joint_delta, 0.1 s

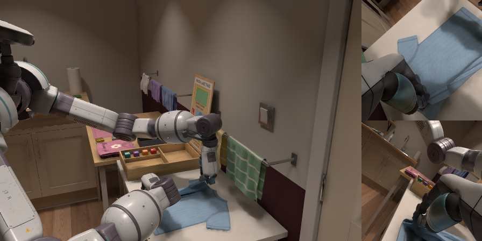R joints 63 43 -58 102 115 -56 -74, 566 -1 851, -7 48 -87, -19 85 49, 0, tips 21 51 153, 33 62 155, 5 61 155. L joints 83 13 -52 70 52 -100 -39, 806 38 897, -5 54 -84, -15 83 54, 0, tips 20 -50 153, 31 -58 153, 5 -61 155. Torso joints 476. Base. Camera 564 -1111 1543, 12 94 -31, 99 -13 -1

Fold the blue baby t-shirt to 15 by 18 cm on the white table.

R485499512487524494471500t504529488i496483492m502490495 L516489463476506508501500t505473489i497517493m501510495 T501 B500500500
